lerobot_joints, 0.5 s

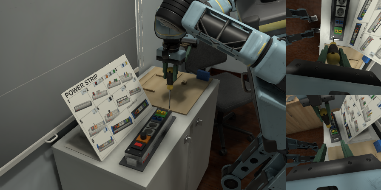R joints 46 93 -45 128 -51 41 -64, 359 -272 250, 21 76 -62, 96 -27 0, 46. L joints 132 -11 -117 88 -62 62 155, 384 -109 228, 0 1 -100, 93 -36 0, 33. Torso joints 472. Base. Camera 270 922 753, 19 -84 -51, -98 -21 -2
{"right_j1.pos": 46.2, "right_j2.pos": 92.5, "right_j3.pos": -44.6, "right_j4.pos": 127.8, "right_j5.pos": -51.5, "right_j6.pos": 40.6, "right_j7.pos": -64.1, "right_grip.pos": 42, "left_j1.pos": 131.8, "left_j2.pos": -10.9, "left_j3.pos": -117.4, "left_j4.pos": 88.4, "left_j5.pos": -62.2, "left_j6.pos": 62.0, "left_j7.pos": 155.0, "left_grip.pos": 30, "t1.pos": 472.1, "forward.pos": 0.0, "left.pos": 0.0, "turn_left.pos": 0.0}

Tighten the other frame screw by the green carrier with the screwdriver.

{"right_j1.pos": 46.2, "right_j2.pos": 92.4, "right_j3.pos": -44.5, "right_j4.pos": 127.7, "right_j5.pos": -51.5, "right_j6.pos": 40.7, "right_j7.pos": -64.0, "right_grip.pos": 42, "left_j1.pos": 130.4, "left_j2.pos": -11.0, "left_j3.pos": -118.8, "left_j4.pos": 88.4, "left_j5.pos": -63.3, "left_j6.pos": 60.6, "left_j7.pos": 155.1, "left_grip.pos": 0, "t1.pos": 472.0, "forward.pos": 0.0, "left.pos": 0.0, "turn_left.pos": 0.0}
